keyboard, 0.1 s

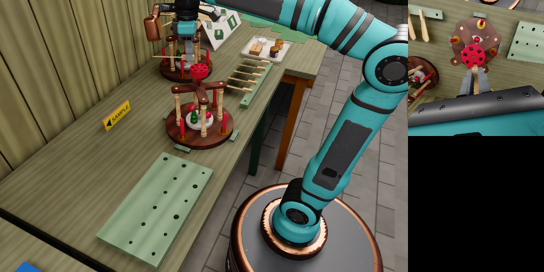R -45 447 847, 3 100 0, -7 0 -100, 11. Camera 742, 0 68 73, 100 0 0

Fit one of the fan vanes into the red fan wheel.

> d1 f5 x11
